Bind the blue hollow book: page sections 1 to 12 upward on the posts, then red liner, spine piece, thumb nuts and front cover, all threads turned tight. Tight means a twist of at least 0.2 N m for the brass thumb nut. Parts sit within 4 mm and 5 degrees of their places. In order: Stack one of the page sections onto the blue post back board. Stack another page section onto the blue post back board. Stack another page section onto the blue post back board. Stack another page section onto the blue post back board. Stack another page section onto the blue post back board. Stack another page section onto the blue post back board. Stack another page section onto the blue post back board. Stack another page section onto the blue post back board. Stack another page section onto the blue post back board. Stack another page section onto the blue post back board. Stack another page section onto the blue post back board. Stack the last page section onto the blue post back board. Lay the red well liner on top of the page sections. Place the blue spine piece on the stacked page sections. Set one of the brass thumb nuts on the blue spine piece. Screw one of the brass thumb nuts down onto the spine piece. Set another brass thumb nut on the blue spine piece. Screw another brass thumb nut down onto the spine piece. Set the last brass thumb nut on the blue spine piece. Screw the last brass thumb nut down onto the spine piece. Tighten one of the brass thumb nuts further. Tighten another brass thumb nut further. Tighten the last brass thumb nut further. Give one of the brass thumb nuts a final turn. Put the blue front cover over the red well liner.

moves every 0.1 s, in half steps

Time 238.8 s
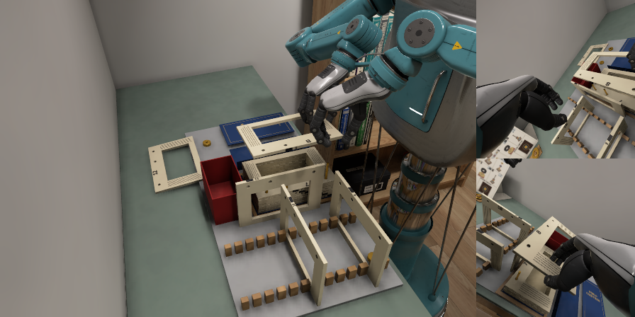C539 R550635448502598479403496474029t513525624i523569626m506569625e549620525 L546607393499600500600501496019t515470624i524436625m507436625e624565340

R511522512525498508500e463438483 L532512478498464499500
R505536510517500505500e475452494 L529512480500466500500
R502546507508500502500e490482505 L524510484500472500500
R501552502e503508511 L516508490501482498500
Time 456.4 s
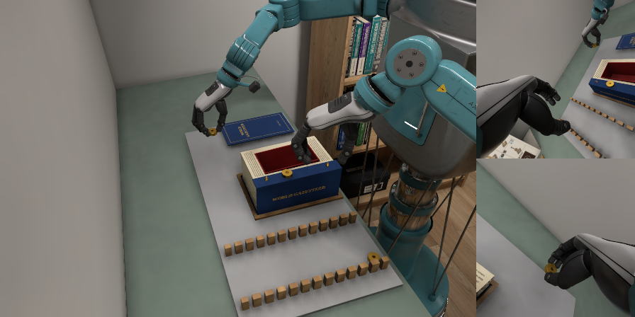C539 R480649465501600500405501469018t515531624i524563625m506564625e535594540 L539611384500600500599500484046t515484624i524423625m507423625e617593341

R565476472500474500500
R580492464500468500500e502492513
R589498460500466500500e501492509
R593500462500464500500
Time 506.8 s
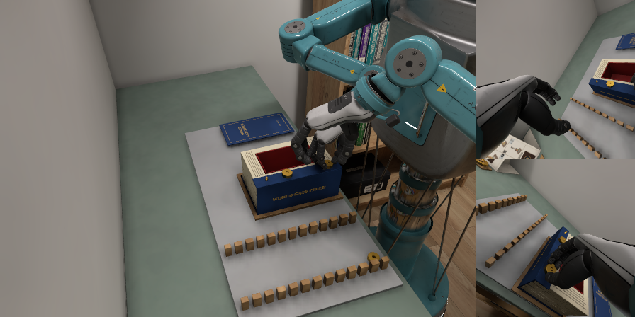C539 R554656433500600500403500476016t514531624i525561625m506563625e540605502 L539611384500600500599500484046t515484624i524423625m507423625e617593341

Rt499500500i500499500m500499500 L521524498500504500500t500495500i500502500m500502500
R499496502t500499500i500501500m500501500 L540544498500510500500t500498500
R499492502t500499500i500502500m500502500 L556562494500512500500t500498500i500501500
R500482500t501499500i500502500m500502500e497484497 L567572493500514500500t500495499i500503500m500503500
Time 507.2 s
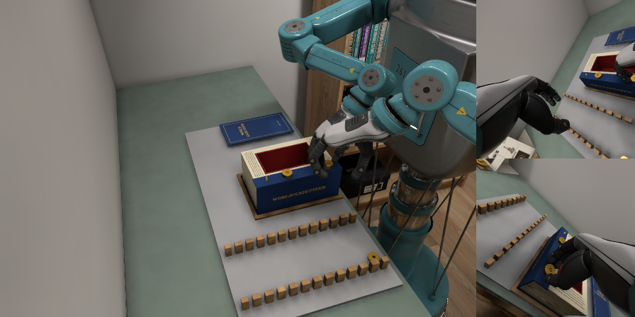C539 R554655434500600500403500476020t513529624i525563626m506564625e540605502 L549622383500600500597500477041t515481624i524424625m507425625e627596338

R502474501t501498500i500502500m500503500e497478497 L571576494500516500500t500499500i500501500m500501500
R500474500t501493500i499509500m500507500e497478497 L571578494500516500500t500495499i500502500m500502499
R496478505e493472502 L571578494501516498500t500502500i500500501m500499500
R486470519500496500500t501495500e485458521 L569578494501516498500
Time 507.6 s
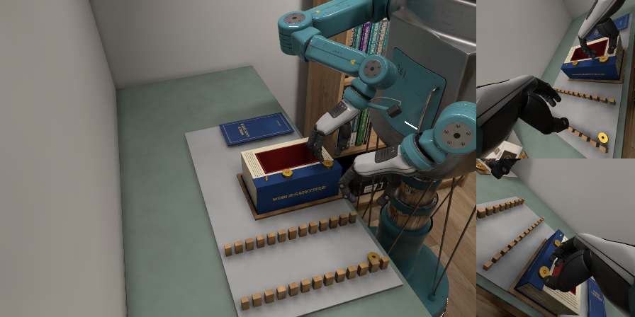C539 R554650434500600500403500476033t514523624i525571626m506571625e539600502 L564638381500600500594500466037t515478624i524426626m507426625e647594336

R473460534500492500500i499502500e480456546 L562578494500514500500
R458454554500488500500e477462577 L547582496500510500500i500500499
R448456568500486500500e475466603 L532586497500508500500
R442456574500484500500e484468614 L515588498
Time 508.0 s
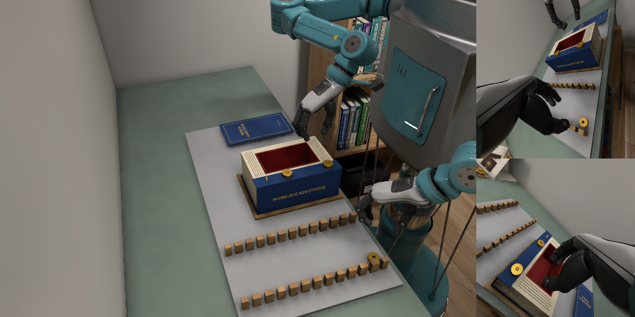C539 R545640446500600499406500467035t515522624i524572626m506572625e534591517 L573656380499600500591500459040t515480624i524426625m507425625e657590337

R441456576500484500500e495468618 L504590499
R443454577502484501500 L500586500
R443456577502484501500e514486617 L502580501
R442454574500484500500 L500558500
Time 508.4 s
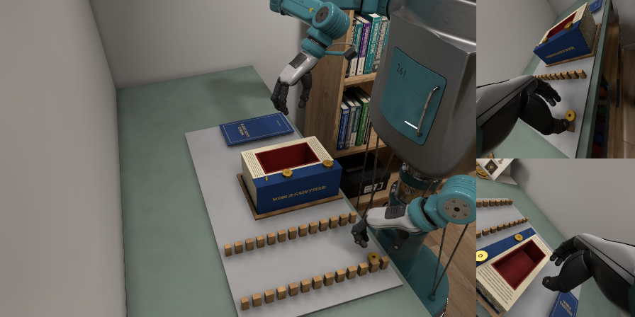C539 R534632461499600500410499457035t515522624i524572626m506572625e535586542 L573672380500600500591500459040t515480624i524426625m507425625e654597337

R441456576501484498500 L500534500
R441454576500484500500 L500514500
R441456576500484500500
R442456574502484501500
